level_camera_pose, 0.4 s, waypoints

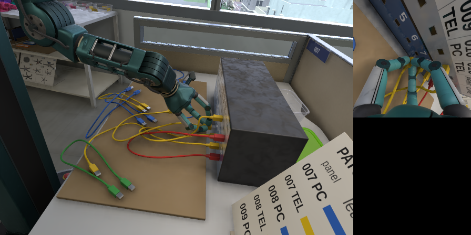R 116 383 532, 75 66 -10, 21 -37 -90, 7, tips 0 -15 152, 5 3 150, -13 7 151. Base. Camera 442, 4 57 82, 100 -7 0
R529596383575566490521463410007t500500500i500500500m500500500 B500500500

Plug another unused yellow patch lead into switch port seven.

R531596383576564489519462410000t500507497i493496496m509495495
